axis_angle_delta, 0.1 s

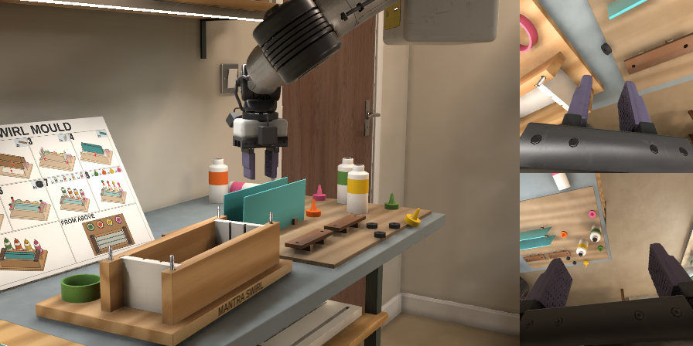R 250 -500 516, 0 0 -100, -49 -87 0, 94. L 358 148 171, 0 0 -100, -91 -41 0, 34. Base. Camera 307 1485 388, 4 -99 -16, -100 -4 0

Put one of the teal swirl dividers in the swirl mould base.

right position: 0.0 0.0 0.0; rotation: 0.68 -0.73 0.07 0.1
left position: -1.3 -5.1 1.1; rotation: 0.00 0.00 -1.00 16.5
base: 0.0 0.0 0.0
